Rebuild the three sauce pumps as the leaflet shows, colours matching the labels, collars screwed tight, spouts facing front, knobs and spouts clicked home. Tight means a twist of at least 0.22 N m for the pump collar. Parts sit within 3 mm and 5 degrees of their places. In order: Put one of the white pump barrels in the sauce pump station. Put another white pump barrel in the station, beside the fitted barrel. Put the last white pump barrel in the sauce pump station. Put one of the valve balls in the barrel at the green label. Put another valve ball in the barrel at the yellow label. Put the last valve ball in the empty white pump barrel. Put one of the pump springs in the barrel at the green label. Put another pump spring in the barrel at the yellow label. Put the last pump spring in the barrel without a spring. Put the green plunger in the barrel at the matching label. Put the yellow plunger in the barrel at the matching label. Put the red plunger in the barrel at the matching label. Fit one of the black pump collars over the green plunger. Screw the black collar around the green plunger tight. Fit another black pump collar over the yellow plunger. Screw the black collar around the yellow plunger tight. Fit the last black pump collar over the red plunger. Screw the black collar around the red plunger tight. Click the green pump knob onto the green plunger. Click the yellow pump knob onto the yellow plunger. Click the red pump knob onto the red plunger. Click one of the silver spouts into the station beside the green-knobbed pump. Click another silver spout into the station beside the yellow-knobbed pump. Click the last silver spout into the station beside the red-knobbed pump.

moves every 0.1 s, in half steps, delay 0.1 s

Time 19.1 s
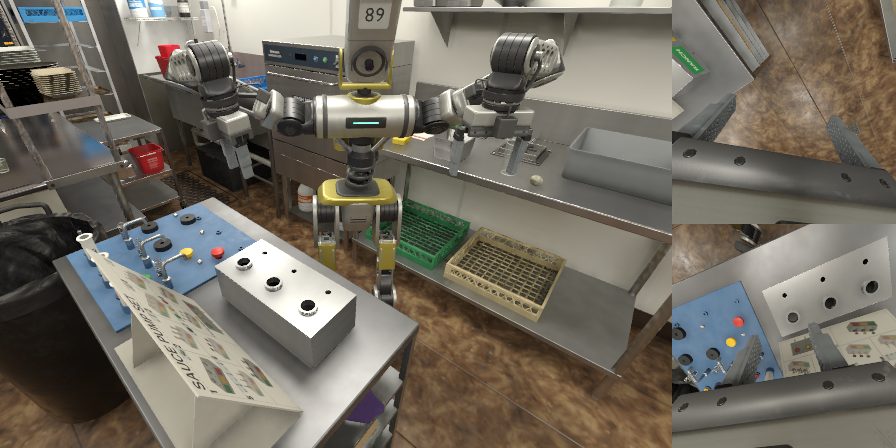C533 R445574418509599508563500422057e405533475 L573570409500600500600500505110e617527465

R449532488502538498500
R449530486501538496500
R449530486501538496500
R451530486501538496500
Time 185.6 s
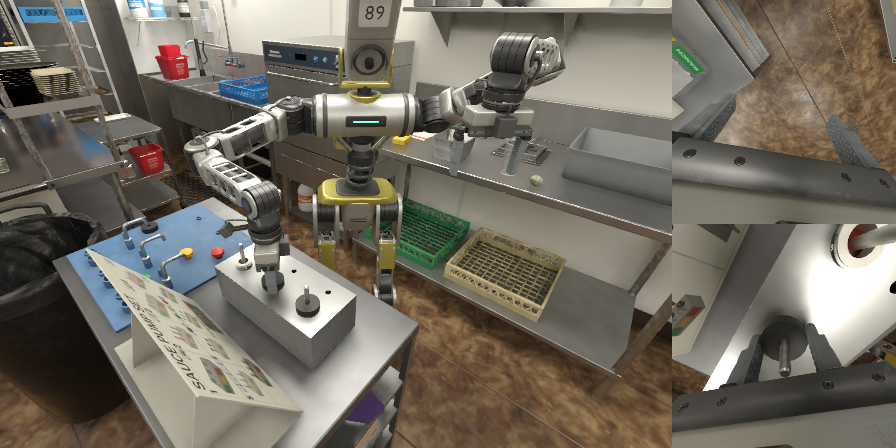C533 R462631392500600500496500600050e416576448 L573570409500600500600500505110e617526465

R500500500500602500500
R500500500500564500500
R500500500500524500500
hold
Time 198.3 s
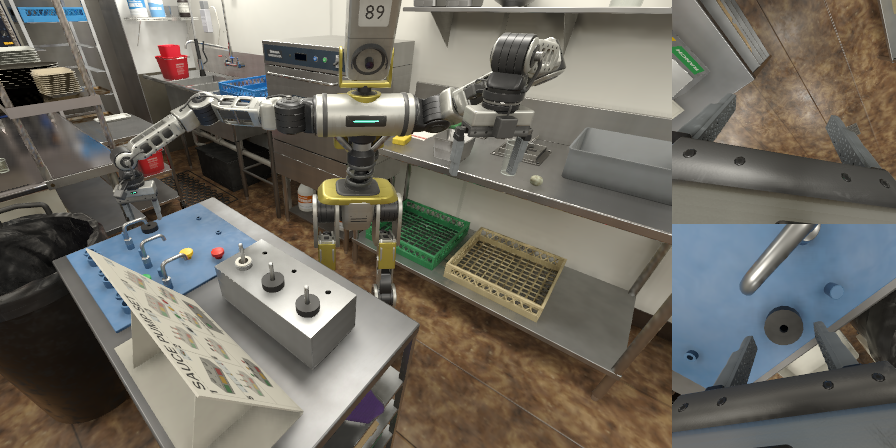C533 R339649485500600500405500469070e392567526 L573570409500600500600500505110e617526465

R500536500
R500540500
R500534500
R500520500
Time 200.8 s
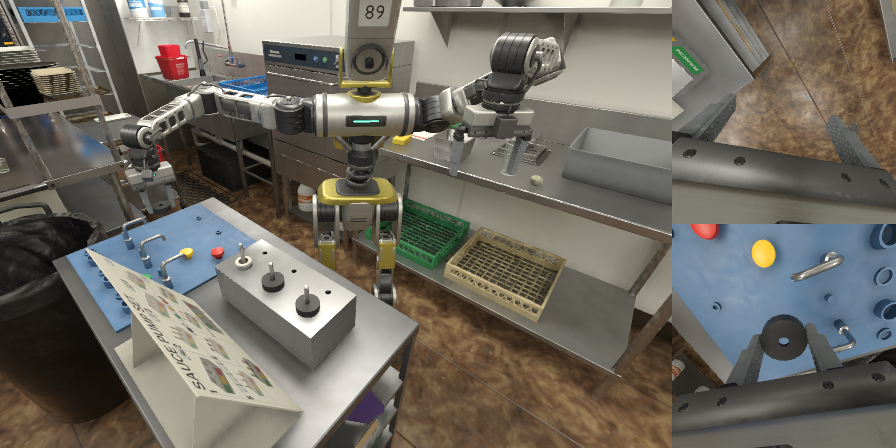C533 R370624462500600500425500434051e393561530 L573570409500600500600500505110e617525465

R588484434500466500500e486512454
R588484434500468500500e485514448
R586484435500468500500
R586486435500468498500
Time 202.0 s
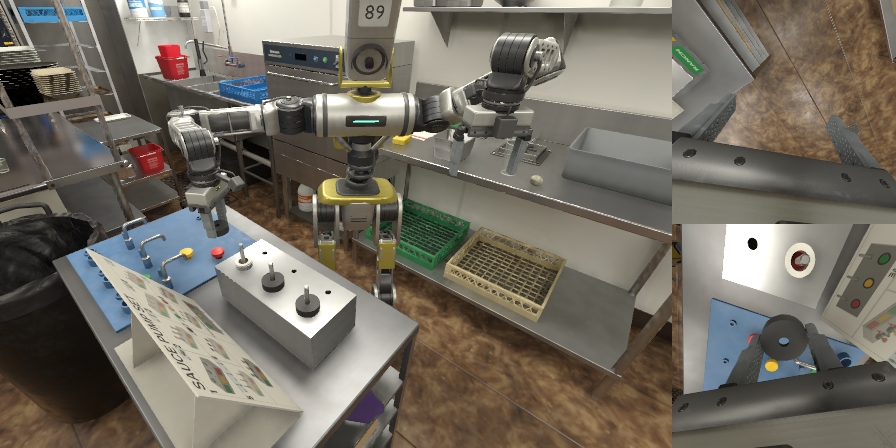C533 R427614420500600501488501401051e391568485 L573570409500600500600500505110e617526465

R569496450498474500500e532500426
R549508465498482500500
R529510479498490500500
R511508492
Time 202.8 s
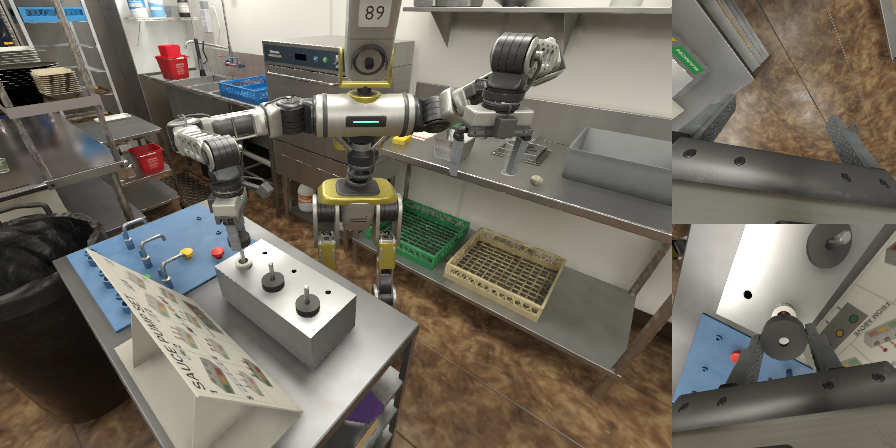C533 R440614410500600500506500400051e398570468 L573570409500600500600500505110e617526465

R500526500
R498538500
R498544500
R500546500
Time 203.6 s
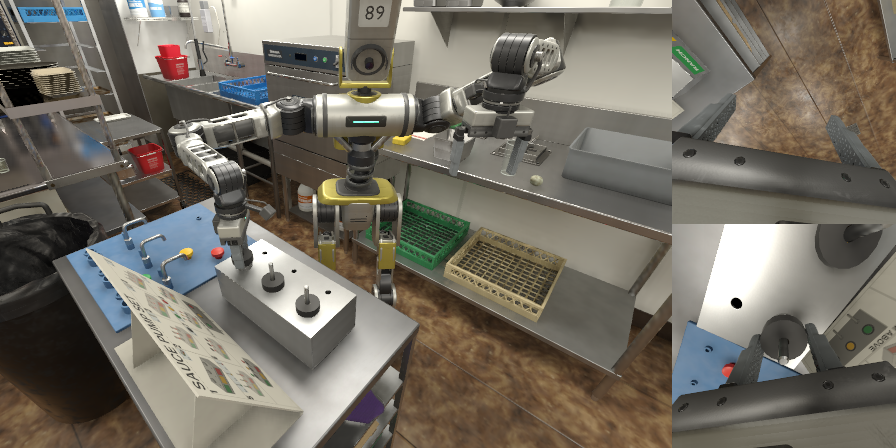C533 R440628410500600500506500400051e398573469 L573570409500600500600500505110e617526465

R500506500500540500500
R500504500500572500500
R500504500500596500500
R500504500500608500500
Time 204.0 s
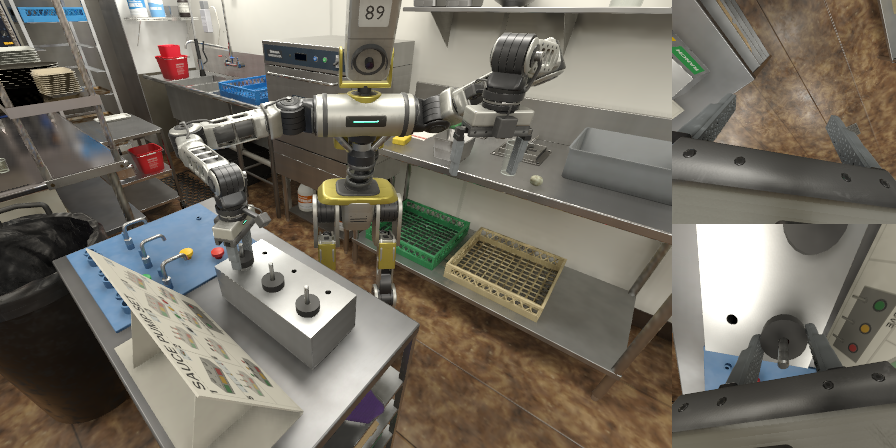C533 R440629410500600500467500405051e398574469 L573570409500600500600500505110e617526465

R500504500500610500500
R500504500500612500500e500498500
R500504500500612500500
R500504500500610498500
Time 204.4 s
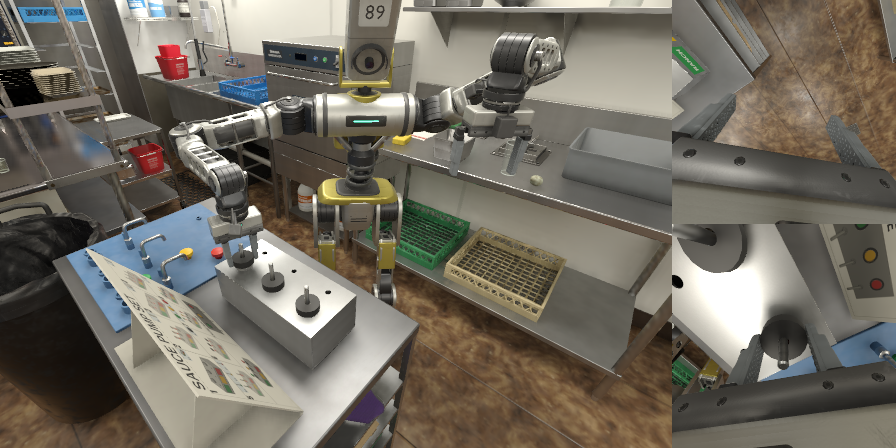C533 R441629410500600500409500458051e398575469 L573570409500600500600500505110e617526465

R500504500500610498500
R500504500500610498500
R500504500502610498500
R500504500500612498500e500500500
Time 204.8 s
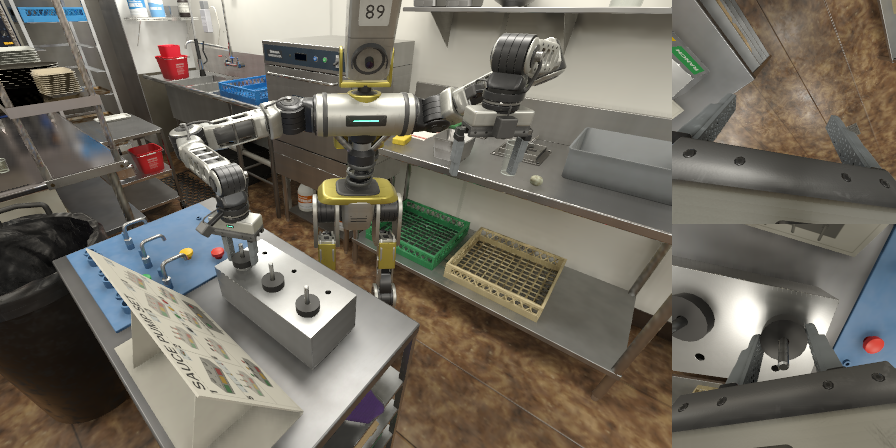C533 R441629410500600500407500536051e398575469 L573570409500600500600500505110e617525465

R500504500500612498500
R500504500500610498500
R500504500500610498500
R500504500500612498500
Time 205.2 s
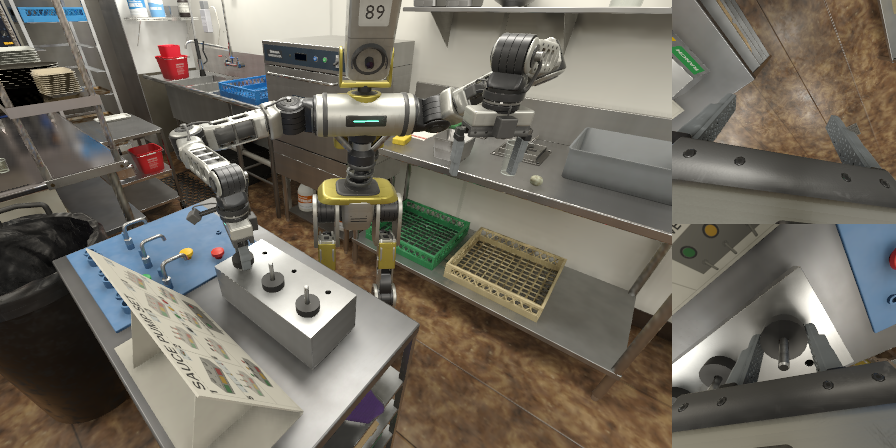C533 R441629410500600500462500592051e399575468 L573570409500600500600500505110e617525465

R500504500500612498500e498498502
R500504500500610500500
R500504500500602500500
R500504500500566500500
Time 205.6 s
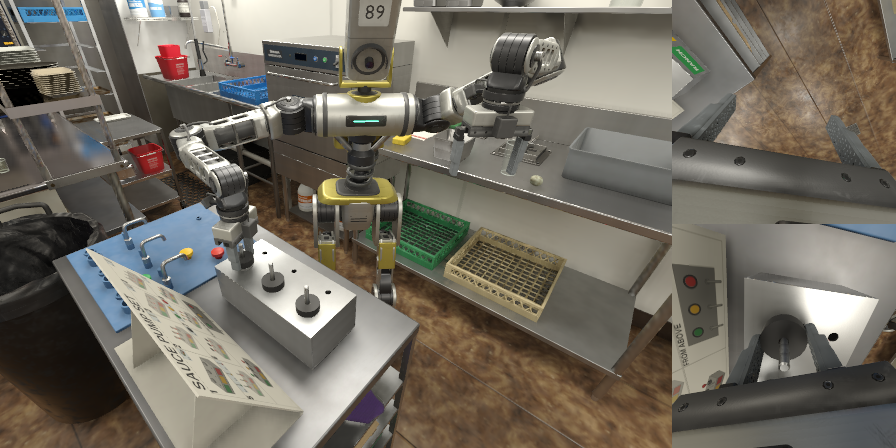C533 R441629410500600500540500592051e399575468 L573570409500600500600500505110e617525465

R500502500500526500500
hold
hold
R500502500500480500510
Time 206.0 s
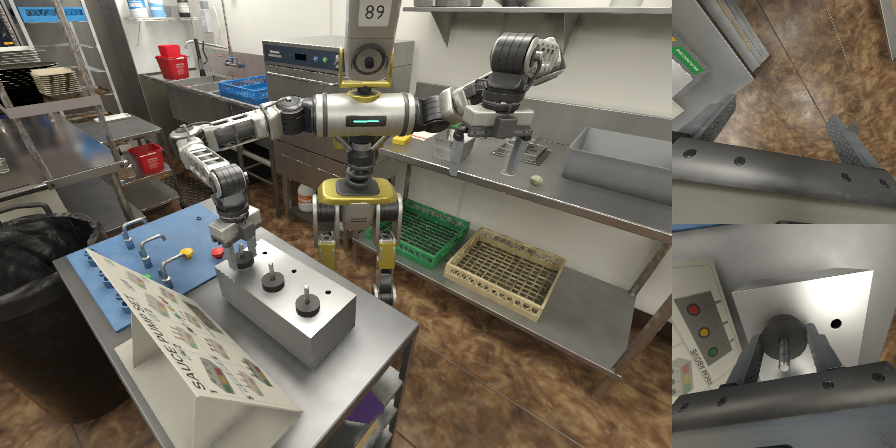C533 R441629410500600500557500582051e399576468 L573570409500600500600500505110e617525465

R500502500500458500500
R498502500500428500500
R498500500500406500500
R500500500500396500500
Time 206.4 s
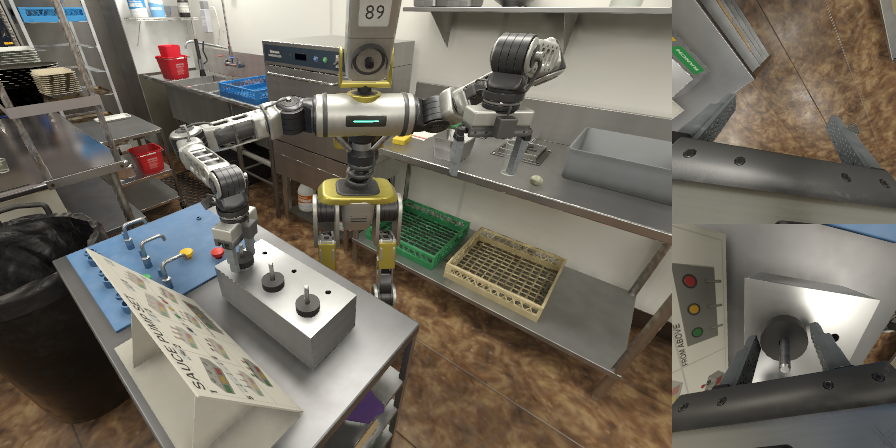C533 R441630410500600500522500598061e399576468 L573570409500600500600500505110e617525465

R500500500500392500500
R500500500500392500500e498490500
R500500500500392500500
R500498500498392500500
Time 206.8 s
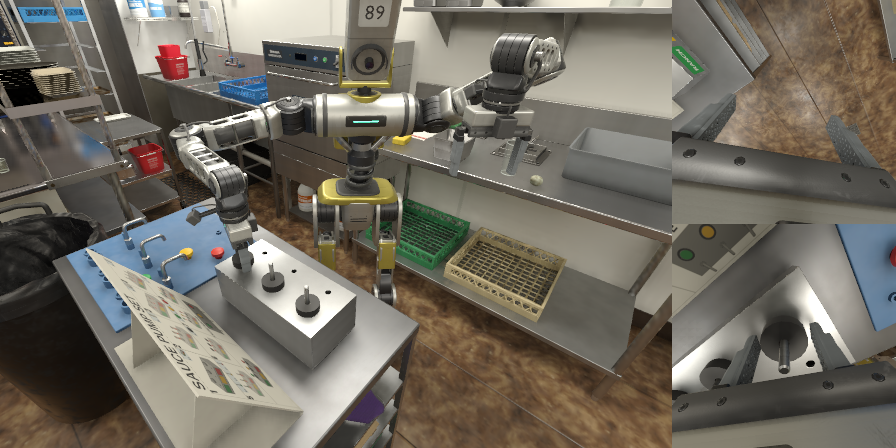C533 R441630410500600500446500584061e399575468 L573570409500600500600500505110e617526465

R500500500498392500500
R500500500500392500500
R500500500500392500500
R500500500500392500500
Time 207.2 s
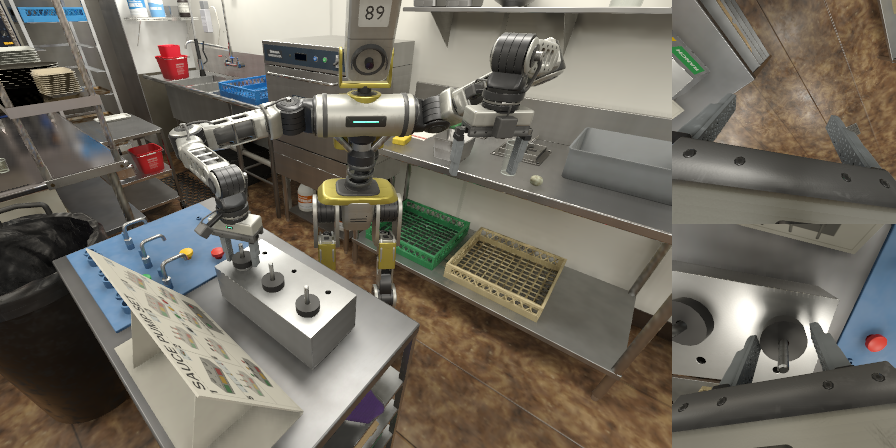C533 R441630410500600500402500520061e398575468 L573570409500600500600500505110e617526465

R500500500500392500500
R500498500500392500500
R500498500500392500500
R500500500500392500500e500490498
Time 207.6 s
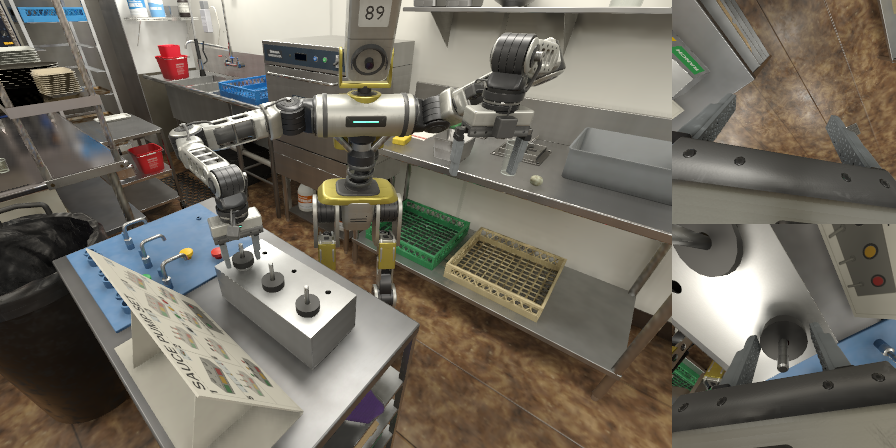C533 R441630410500600500417500444061e399575468 L573570409500600500600500505110e617526465

R500500500500392500500
R500500500500392500500
R500500500500392500500
R500500500500392500500
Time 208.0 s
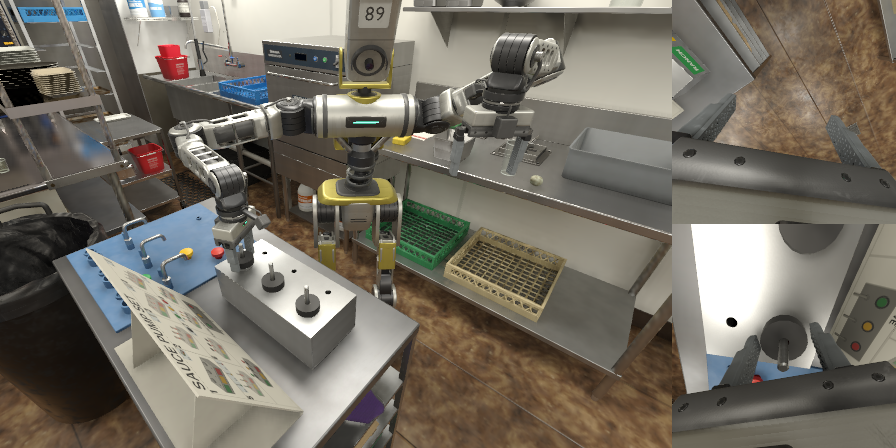C533 R441630410500600500483500402061e398574468 L573570409500600500600500505110e617526465

R500500500500392500500
R500500500500392500500
R500500500500392500500
R500500500500392500500
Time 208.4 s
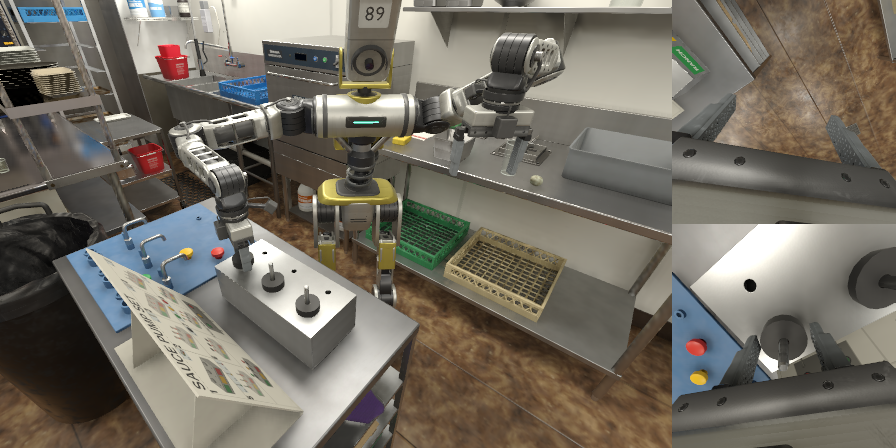C533 R441629410500600500558500419061e398574468 L573570409500600500600500505110e617526465

R500500500500392500500
R500500500500394500500e500494500
R500500500500394500500
R500500500500392500500
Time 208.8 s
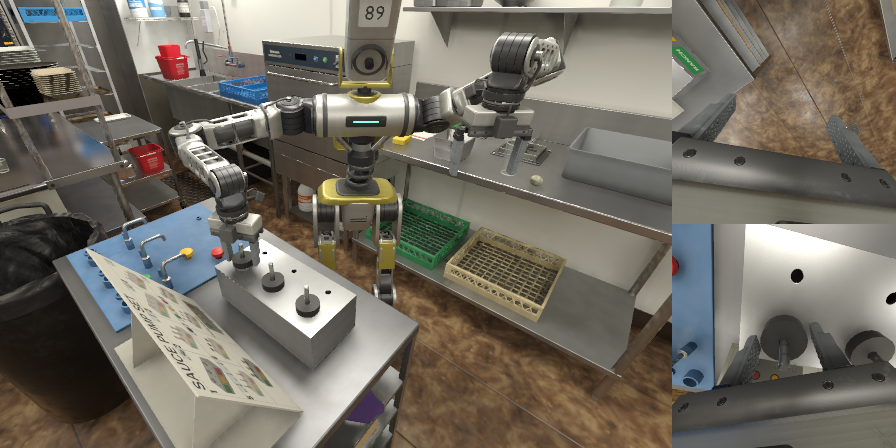C533 R441629410500600500599500484061e398574468 L573570409500600500600500505110e617526465

R500502500500398500500
R500500500500436500500
hold
R500498500500496500500
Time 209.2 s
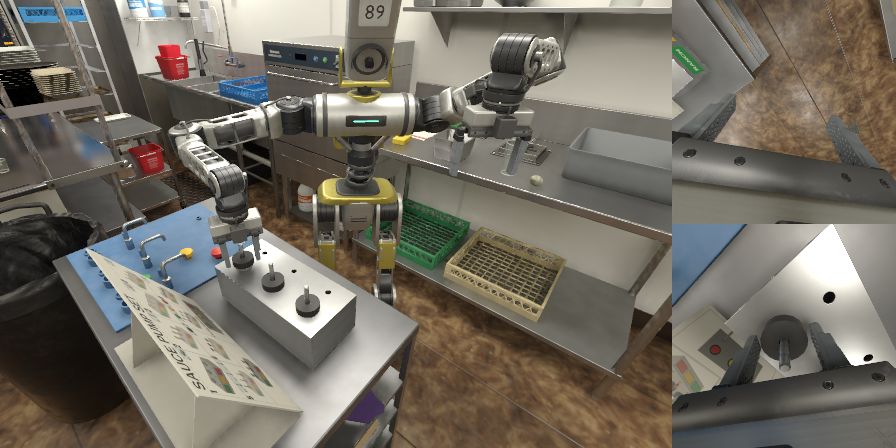C533 R441630410500600500591500541061e398574468 L573570409500600500600500505110e617525465

hold
R500500500
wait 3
R500502502
hold
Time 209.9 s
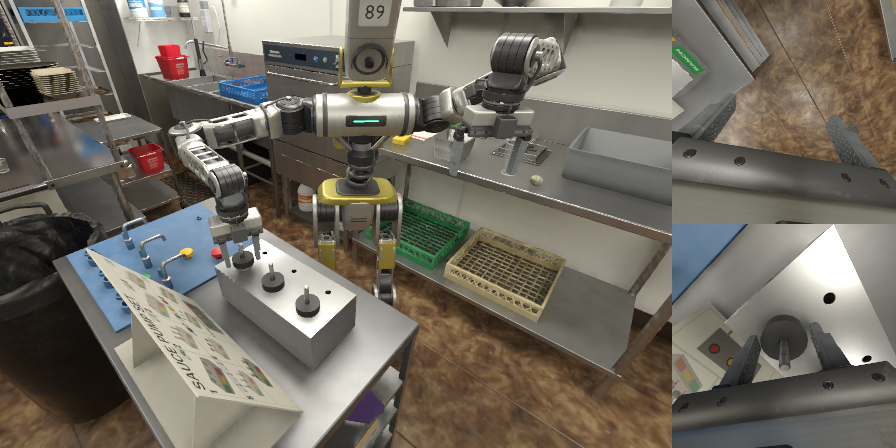C533 R441629410500600500591500542061e398574468 L573570409500600500600500505110e617525465

hold
hold
R500500500500520500460
R500500500500544500460
R500500500500572500460
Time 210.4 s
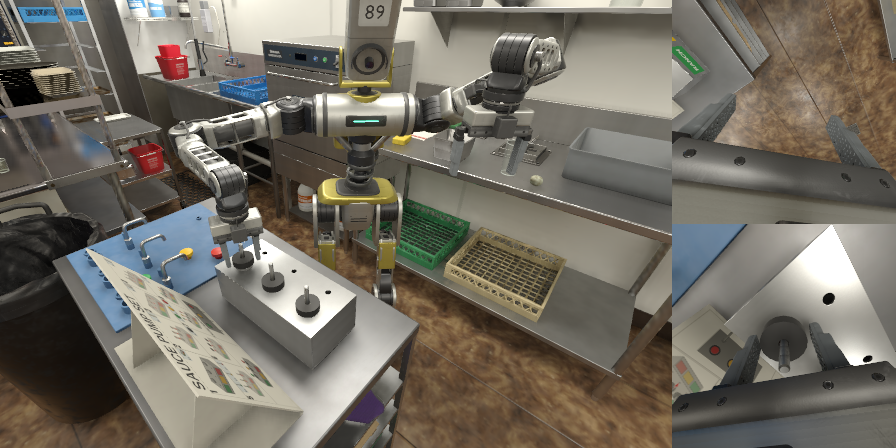C533 R441630410500600500593500537051e398574468 L573570409500600500600500505110e617525465

R500500500500594500490
R500500500500606500490e500492498
R500500500500608500490
R500500500500608500500
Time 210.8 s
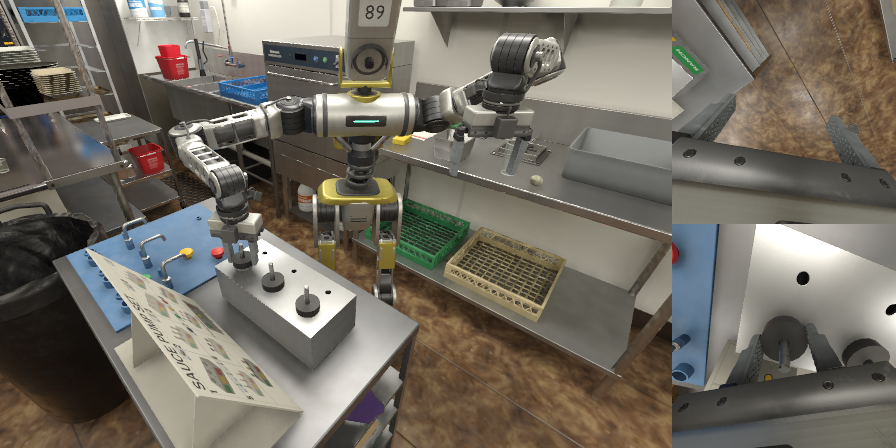C533 R441630410500600500597500474051e398573468 L573570409500600500600500505110e617526465

R500500500500608500500
R498500500500608500500
R498500500500608500500
R498500500500608500500
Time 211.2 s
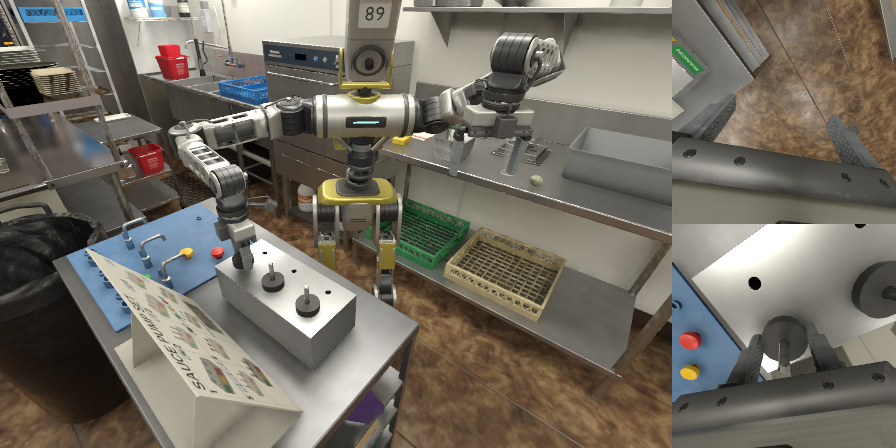C533 R441630410500600500549500413051e398574468 L573570409500600500600500505110e617526465

R498500500500608500500
R498500500500608500500
R498500500500610500500
R498500500500610500500
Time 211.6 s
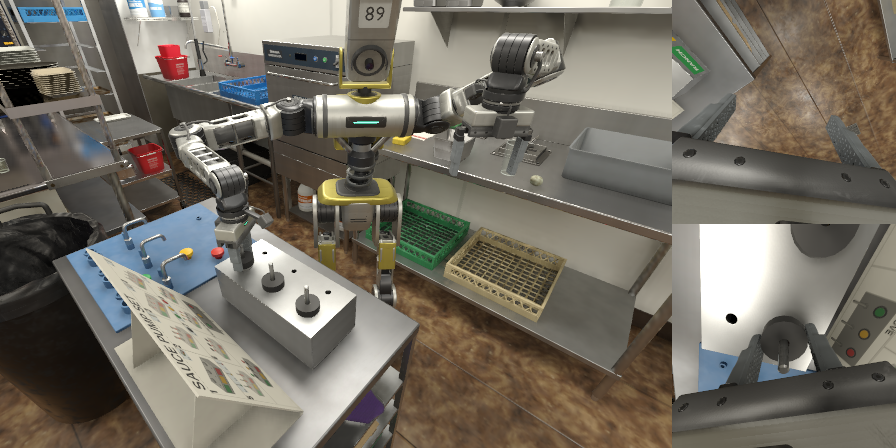C533 R441630410500600500472500404051e399575468 L573570409500600500600500505110e617526465

R498500500500608500500e498496502
R498500502500608498500
R498500502500608498500
R498500502500608500500
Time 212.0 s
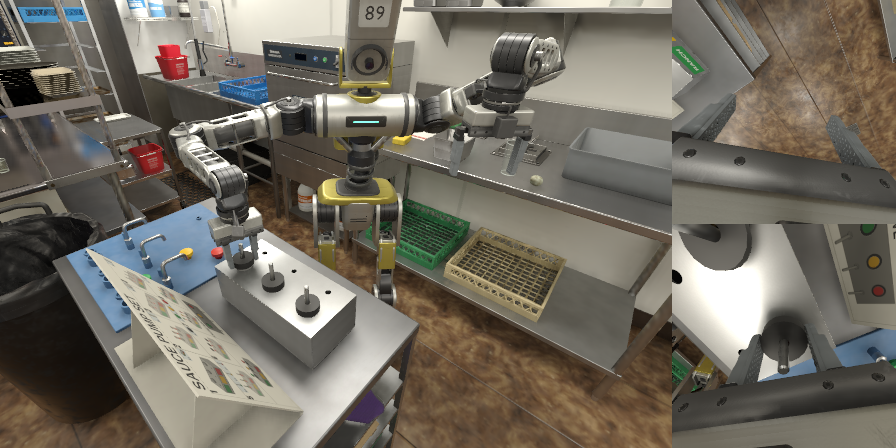C533 R441630410500600500412500453051e398574468 L573570409500600500600500505110e617526465

R498500502502608500500
R498500502502608500500
R498500502502608500500
R500500502500608498500e500496500
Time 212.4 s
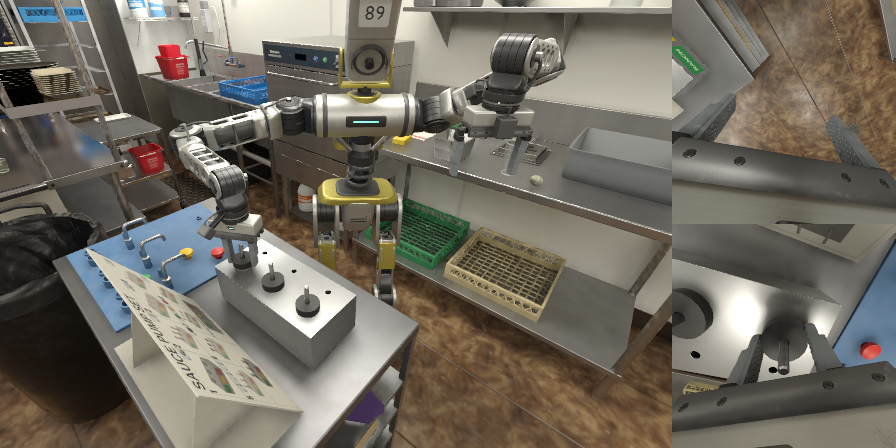C533 R441630409500600500405500530051e398575468 L573570409500600500600500505110e617526465

R500500502500610498500
R500500502500610498500
R500500502500608498500
R500500502500608498500
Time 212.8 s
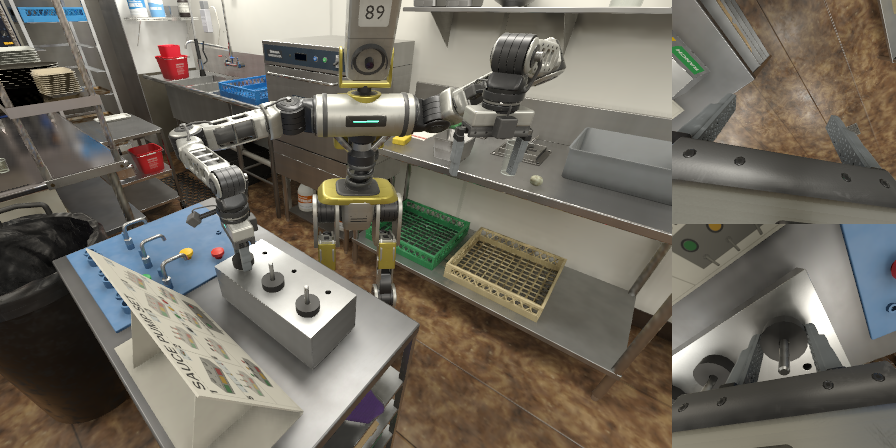C533 R440630410500600500456500590051e399575468 L573570409500600500600500505110e617526465

R500500502500608498500
R500500502500608500500
R500500500500600500500
R500500500500564500500e498492500
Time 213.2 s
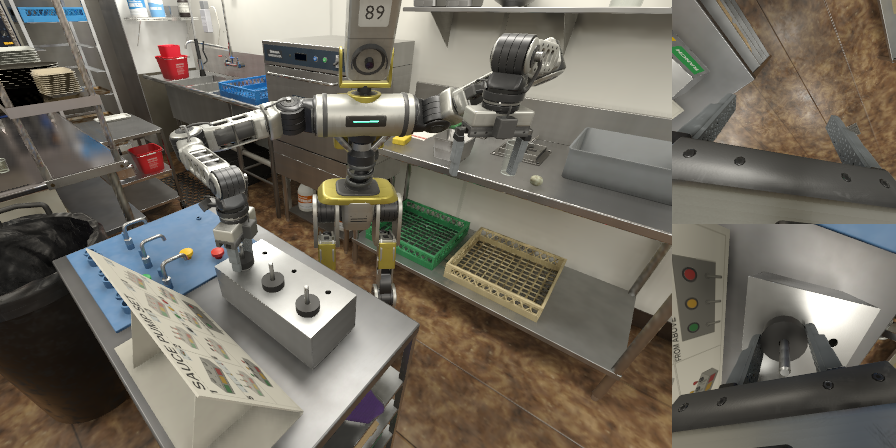C533 R440630410500600500533500594051e399576468 L573570409500600500600500505110e617526465

hold
R500500500500504500500
hold
R500500500500498500510
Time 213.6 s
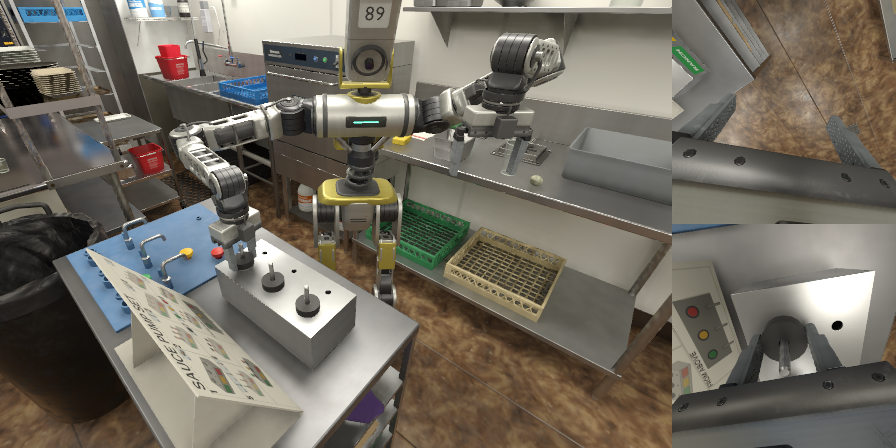C533 R440630410500600500558500581051e399575468 L573570409500600500600500505110e617526465

R500500500500480500500
R500500500500458500500
R500500500500430500500
R500500500500406500500
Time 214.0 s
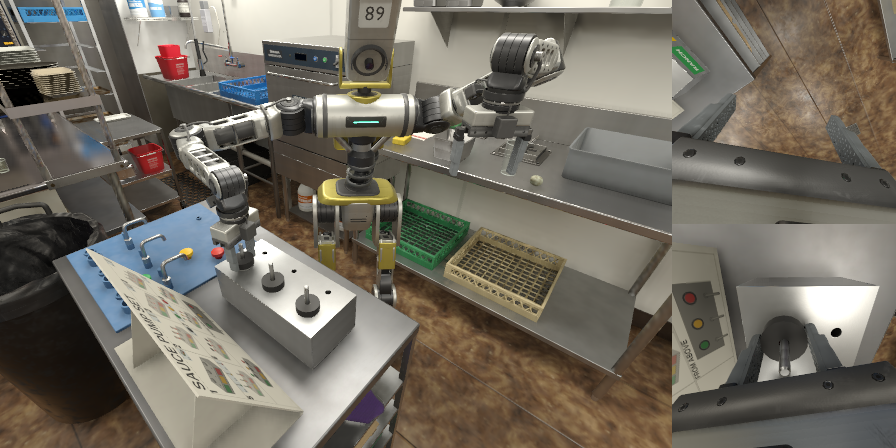C533 R440630410500600500540500592055e399575468 L573570409500600500600500505110e617526465

R500500500500394500500
R500500500500392500500
R500500500500392500500
R500498500500392500500
